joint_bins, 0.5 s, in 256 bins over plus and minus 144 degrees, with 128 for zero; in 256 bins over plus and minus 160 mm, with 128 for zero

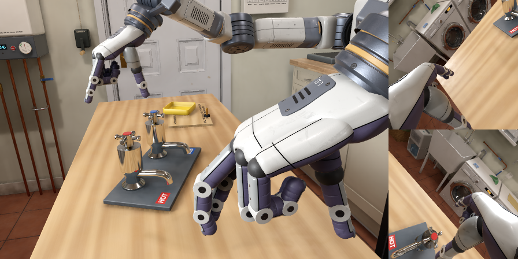R joints 90 4 -66 50 59 -70 25, 746 30 226, 4 7 -100, 94 33 6, 72, tips 15 -12 123, 15 105 124, 6 44 75, -10 40 66, -21 39 60. L joints 89 73 -76 87 93 -66 -6, 589 437 192, 0 0 -100, -94 34 0, 96, tips 15 12 123, 23 -106 124, 6 -106 125, -10 -40 66, -22 -39 60. Torso joints 689. Base. Camera 695 649 368, -16 -92 -35, -98 18 -4

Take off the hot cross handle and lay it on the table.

129 127 126 127 130 126 126 191 128 128 128 128 128 128 128 128 128 128 128 128 128 128 128 128 128 128 128 128 128 128 255 128 128 128 128 128 128 128 128 128 128 128 128 128 128 128 128 128 128 128
